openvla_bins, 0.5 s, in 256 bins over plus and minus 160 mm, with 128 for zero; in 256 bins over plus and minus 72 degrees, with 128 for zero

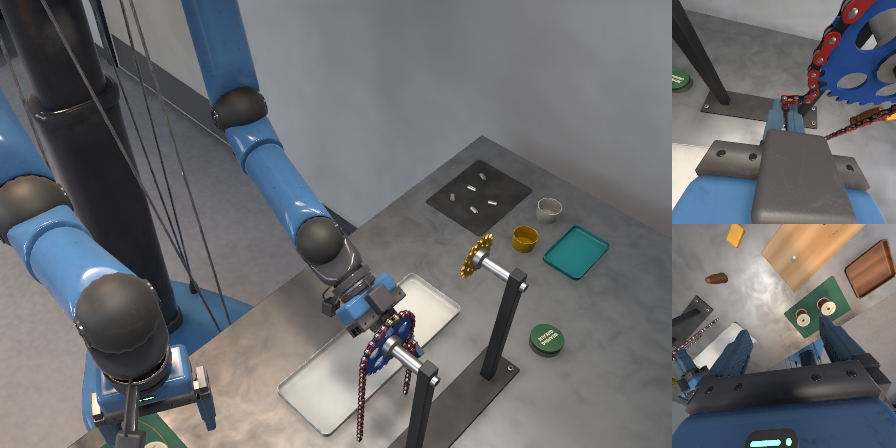R -202 239 788, 1 70 71, -96 21 -19, 94. L 114 200 1029, 62 78 -7, -70 52 -49, 8. Camera 1032, 0 -69 -73

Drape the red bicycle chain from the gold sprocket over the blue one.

128 128 128 128 128 128 255 126 132 129 128 128 128 71
